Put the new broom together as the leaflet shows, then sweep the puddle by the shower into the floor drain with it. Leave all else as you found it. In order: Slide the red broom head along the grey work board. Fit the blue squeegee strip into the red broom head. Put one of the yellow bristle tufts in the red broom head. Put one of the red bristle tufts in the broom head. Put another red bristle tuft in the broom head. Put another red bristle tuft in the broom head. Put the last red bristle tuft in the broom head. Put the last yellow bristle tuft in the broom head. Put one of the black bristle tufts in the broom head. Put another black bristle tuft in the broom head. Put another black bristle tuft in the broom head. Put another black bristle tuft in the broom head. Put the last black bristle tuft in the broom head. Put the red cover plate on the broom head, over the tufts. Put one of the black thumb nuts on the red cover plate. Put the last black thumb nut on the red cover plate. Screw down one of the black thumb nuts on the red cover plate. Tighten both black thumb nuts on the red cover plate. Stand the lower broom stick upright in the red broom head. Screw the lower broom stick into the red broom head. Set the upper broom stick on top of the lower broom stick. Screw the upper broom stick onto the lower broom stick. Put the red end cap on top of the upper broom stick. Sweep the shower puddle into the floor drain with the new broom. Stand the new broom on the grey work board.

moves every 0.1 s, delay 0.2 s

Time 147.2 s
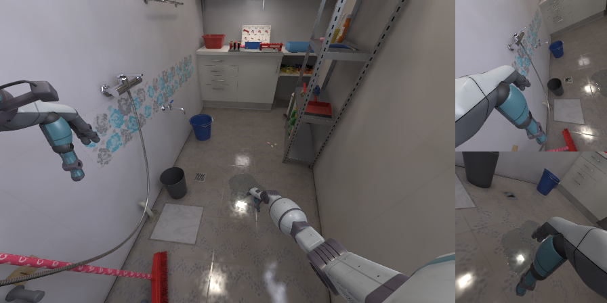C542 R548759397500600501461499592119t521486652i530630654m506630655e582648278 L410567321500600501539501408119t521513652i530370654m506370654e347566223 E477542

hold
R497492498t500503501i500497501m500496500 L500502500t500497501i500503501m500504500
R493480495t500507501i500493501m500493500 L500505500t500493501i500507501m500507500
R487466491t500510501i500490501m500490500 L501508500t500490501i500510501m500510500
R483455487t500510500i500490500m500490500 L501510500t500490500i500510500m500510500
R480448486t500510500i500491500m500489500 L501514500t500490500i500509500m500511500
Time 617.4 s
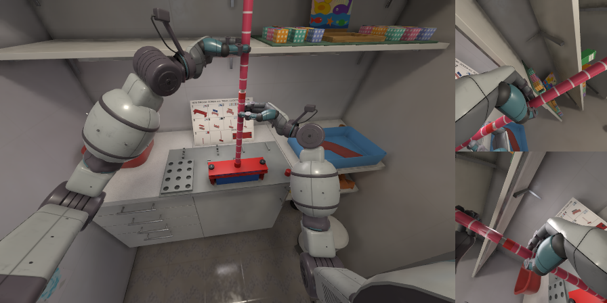C542 R516572382400499504504500600019t522538653i530577655m507578655e576656273 L511520382599497513513501401019t521462653i529423654m506422655e392604304 E492542

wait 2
Rt500530489i498478492m500491497 Lt502478493i501513496m499508498
Rt500532488i498476491m500490496 Lt501491498i500505499m500503499
Rt501533487 Lt500501500i499500500m501500500
Li499499500m501499500
hold
Rt501533487 Lt500500499i500499500m500499500
Lt500502500i500497500m500497500
Lt500504500i500495500m500495500
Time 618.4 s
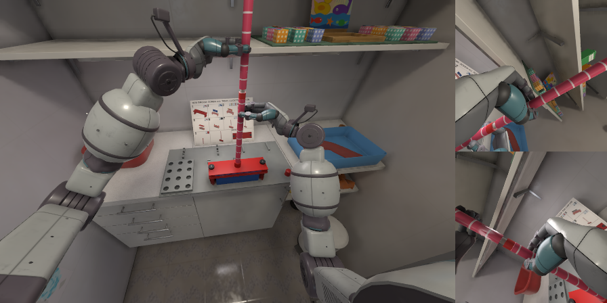C542 R516571382400499504504500600018t522538653i529577655m506578654e576656273 L511520382599497513513501401023t521465653i529421654m507421655e392604304 E492542

Li500497500m500497500
hold
L500501501i501500500m499499499
L500507500499498501500
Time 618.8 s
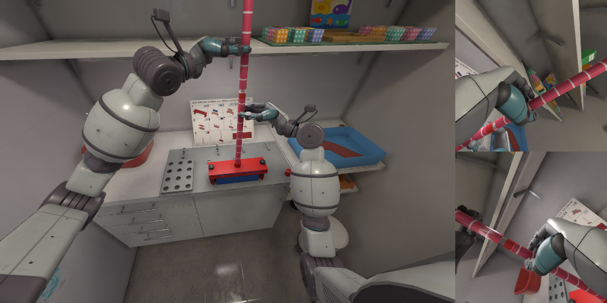C542 R516571382400499504504500600018t522538653i529577655m506578654e576656273 L511520382599497513513501401031t521468653i529417654m507417655e392604304 E492542

L500515500499495501500
L500523499499492501500
L501528498499489501500t500499500
L502530498499488501500i500499500
L503529497499489501500e516527488
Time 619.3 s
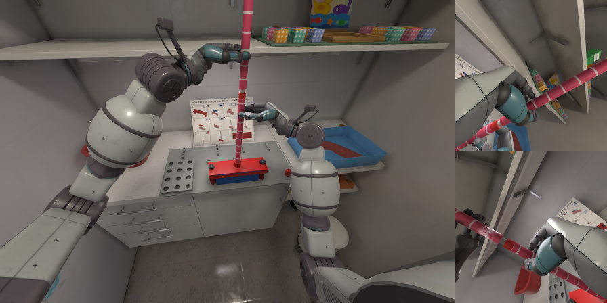C542 R516571382400499504504500600018t522538653i529577655m506578654e576656273 L511525382598498519519500402031t521468653i530417654m506416654e393608302 E492542

L502523498499491501500
L501517499500493501500
L500509500500496501500
hold
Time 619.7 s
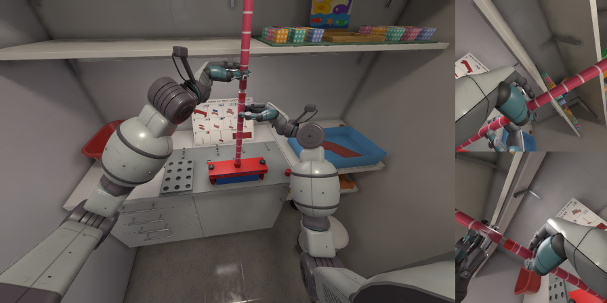C542 R516571382400499504504500600018t522538653i529577655m506578654e576656273 L511536381594500534534499406031t521467653i530416654m506416654e399619297 E492542

hold
hold
hold
hold
L496501488
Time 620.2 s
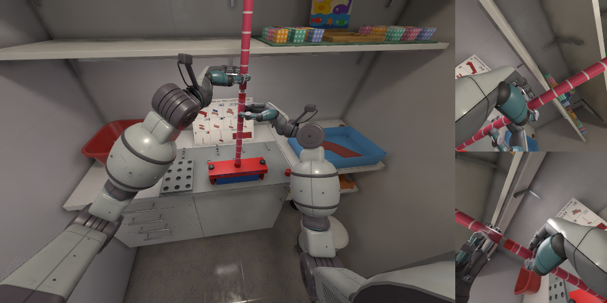C542 R516571382400499504504500600018t522538653i529577655m506578654e576656273 L511538381593500537537500407031t521467653i530416654m506416654e401622296 E492542

L493501478
L496500486
L504500501i500502500m500502500
L513500510i500502500m500504500e509497508
L517501509e512498509
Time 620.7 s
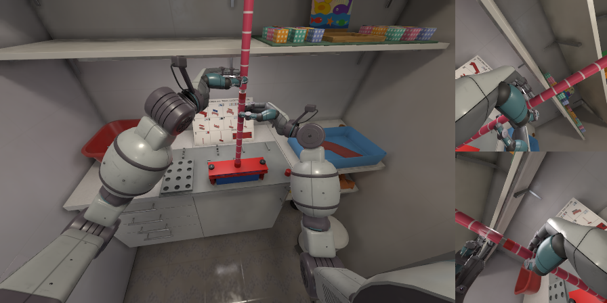C542 R516571382400499504504500600018t522538653i529576655m506577654e576656273 L509539376593500537537500407033t521467653i530415655m505413655e400623294 E492542

L519501502i500502500e514501508
L517501499m501504499e514502506
L507500514i500504499e505497506
L494500530i500505499m501506498e496491506
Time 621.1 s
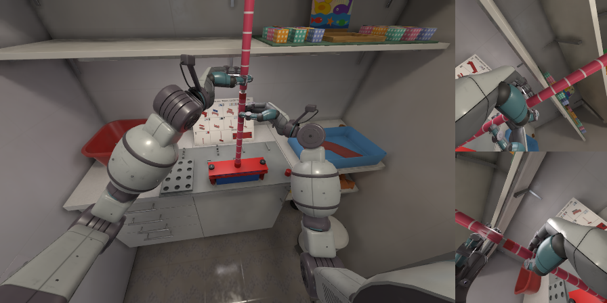C542 R516571381400499504504500600018t521537653i529575655m506577654e576656273 L514539378593500537537500407034t521467653i530414655m505413656e405623297 E492542

L487501524i500502499m500502499e491493502
L488502504i500499500m500499500e491499496
L488501492m499498501e489502492
L485500492t500495499e486500491
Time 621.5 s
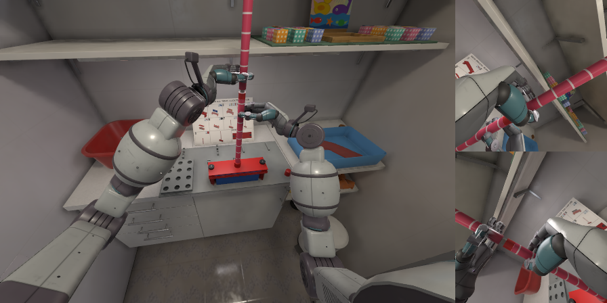C542 R515571382400499504504500600018t522538653i529576655m506577654e576656273 L513538385593500537537500407032t521471654i530418654m506419654e403620298 E492542

L484499499t501494499e486498493
L485500502t501493499e487498494
L496501487t501492499e495503494
L507501471t501491499e503508494
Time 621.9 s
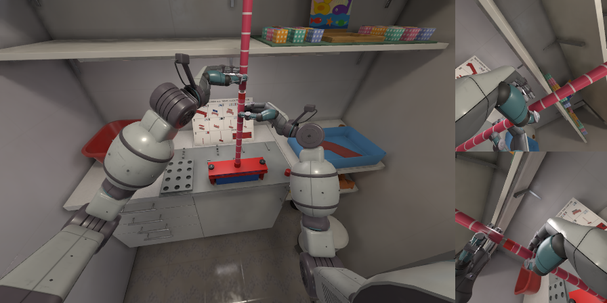C542 R516571382400499505505500600018t522538653i529577655m506578654e575656274 L507538384593500537537500407035t521473654i530417654m505417655e398621295 E492542

L513500477t500497499e509507499
L512499497t500502500e510502505
L514500509e512499508
L516501510m501502499e514499509
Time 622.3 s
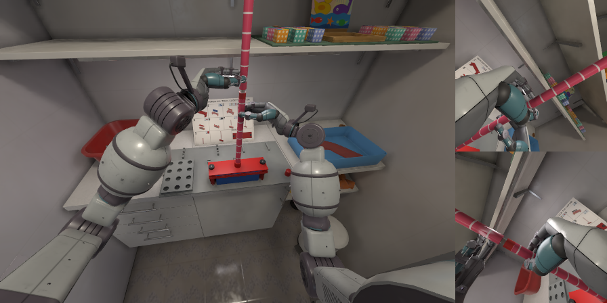C542 R516571382400499504504500600018t521538653i529576655m506577654e576657274 L509538376593500538538500407028t522465653i530417654m505415655e399623294 E492542

L519501503e515501507
L518501499e513502506
L507500513m500505499e505497506
L493500530i500504500e496492506
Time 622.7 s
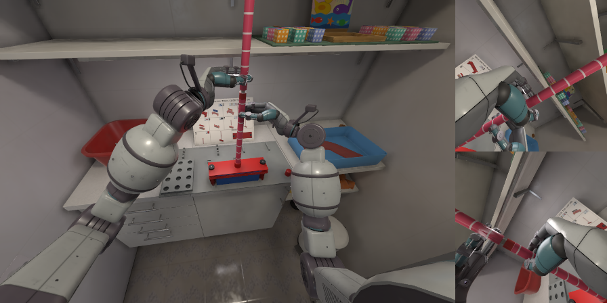C542 R516571381400499504504500600018t521537653i529575655m506577654e576656273 L514539379593500537537499407034t522467653i530413655m506413655e405623297 E492542

L487500524e491493502
L488501504m500499500e490498496
Rt500533487i501476490 L488501492i500499500e488501492
L485500492i500499500e486501491
